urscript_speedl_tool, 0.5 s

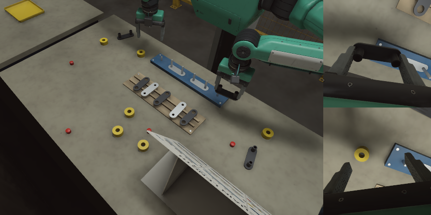R -38 635 891, -1 100 0, 98 1 -17, 97. L 259 627 556, 0 100 0, -86 0 51, 78. Base. Camera 742, 2 80 60, 100 -2 0

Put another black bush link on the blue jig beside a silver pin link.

speedl(in_tool([0.154, -0.200, 0.007, -0.01, 0.01, -0.91]), a=5) # right
rq_move(29) # right
speedl(in_tool([-0.089, 0.124, 0.041, 0.01, 0.00, 0.34]), a=5) # left
rq_move(100) # left
set_base([0.000, 0.000, 0.000])
